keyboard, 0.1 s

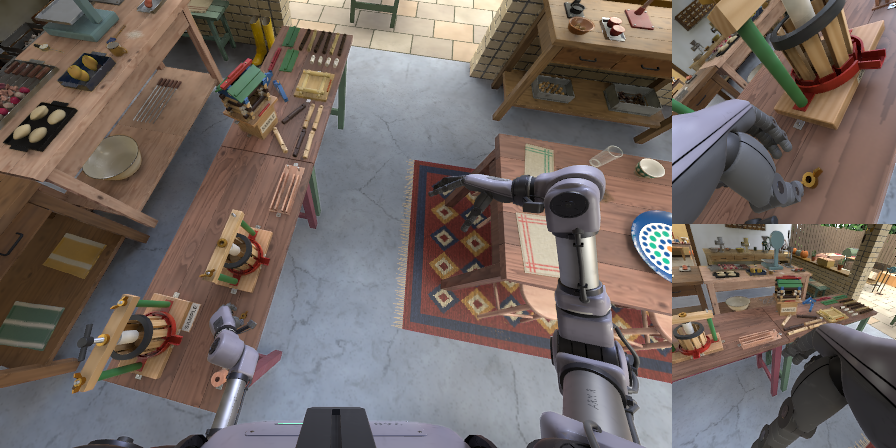R 292 523 245, -42 87 -25, -51 0 86, 96, tips 15 -12 123, 26 105 124, 5 106 125, -16 106 122, -40 102 103. L -371 905 -16, 0 100 0, 71 0 -71, 37, tips 15 -21 124, 23 -73 125, 5 -73 125, -11 -40 67, -27 -38 60. Base. Head 0 69. Camera 981, 0 93 36, 100 0 0

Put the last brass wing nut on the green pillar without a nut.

L> f8
